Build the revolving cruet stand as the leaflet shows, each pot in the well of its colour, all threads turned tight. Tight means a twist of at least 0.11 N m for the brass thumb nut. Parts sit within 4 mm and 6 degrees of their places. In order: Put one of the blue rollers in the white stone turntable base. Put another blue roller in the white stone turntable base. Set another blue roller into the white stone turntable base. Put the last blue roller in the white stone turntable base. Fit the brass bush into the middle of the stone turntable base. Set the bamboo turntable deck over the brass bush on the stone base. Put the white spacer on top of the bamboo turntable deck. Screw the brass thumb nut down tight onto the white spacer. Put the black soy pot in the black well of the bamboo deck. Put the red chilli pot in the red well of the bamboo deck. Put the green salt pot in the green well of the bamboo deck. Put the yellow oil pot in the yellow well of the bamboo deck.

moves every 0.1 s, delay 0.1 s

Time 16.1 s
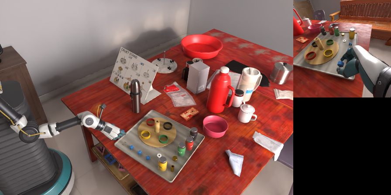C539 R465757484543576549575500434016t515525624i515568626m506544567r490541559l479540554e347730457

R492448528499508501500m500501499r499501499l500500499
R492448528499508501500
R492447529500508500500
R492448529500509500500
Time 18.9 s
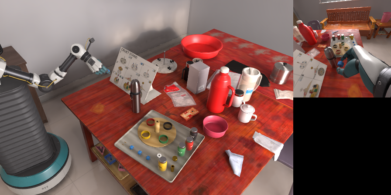C539 R438701563555577533551500414016t515525624i515568625m506545565r490542558l478541552e340715546

B512570500
B511568500
B511565500
B510560500
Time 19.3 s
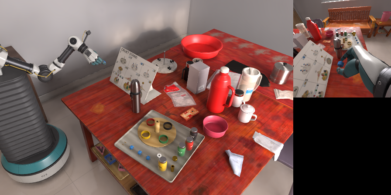C539 R427701590555577533550500414016t515525624i515568625m506545565r490542558l478541552e329715573

B509554500
B507546500
B507539500
B505530500
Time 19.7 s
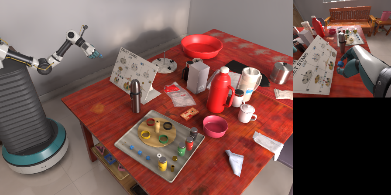C539 R419701611555577533550500414016t515525624i515568625m506545565r490542558l478541552e321715595

B504521500
R500499498500500500500 B502512500
hold
B501500500
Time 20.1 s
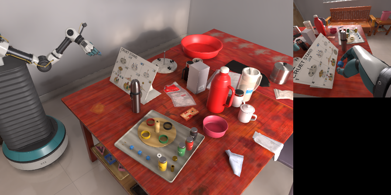C539 R416701618555577532550500414016t515525624i515568625m506545565r490542558l478541552e317715604

B503500500
B504501500
B506501500
B507502500
